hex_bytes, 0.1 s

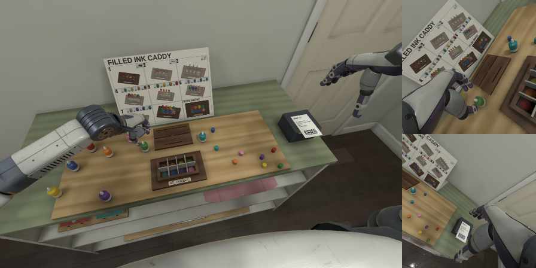R 349 302 348, 0 100 0, -22 0 98, 96, tips 15 -12 123, 21 106 124, 4 106 125, -13 107 122, -28 104 102. L -220 542 397, 0 100 1, -26 1 -96, 42, tips 15 -19 125, 24 -75 126, 6 -75 125, -10 -40 66, -22 -39 59. Base. Camera 1448, 0 80 60, 100 0 0

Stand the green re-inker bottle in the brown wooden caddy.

8008008008008008000008008008008008008008008008008008008008008008007FB7F58168038117E2925800800800800800800800800800800800800800800800800800800
